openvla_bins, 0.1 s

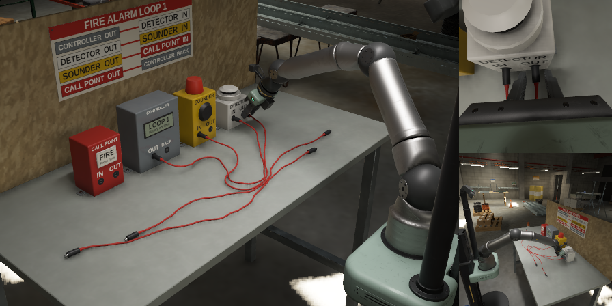R 67 -141 1986, -44 54 72, 66 -35 67, 32. Camera 857, 0 -88 -47

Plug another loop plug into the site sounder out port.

131 126 125 128 129 129 75
